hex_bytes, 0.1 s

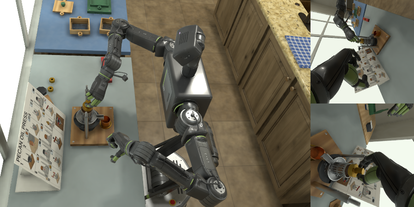R -137 1238 998, -62 78 -6, 11 1 -99, 17, tips 16 32 124, 24 64 125, 7 63 125, -10 43 56, -22 42 51. L -11 1156 689, -62 78 -6, 11 1 -99, 33, tips 15 -14 109, 16 -81 110, 6 -43 74, -10 -40 66, -21 -39 60. Base. Camera 1447, 11 77 63, 99 -15 0

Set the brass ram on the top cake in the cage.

800800800800800800FA7800800800800800800800800800800800800800800800800800800800800800A70800800800800800800800800800800800800800800800800800800
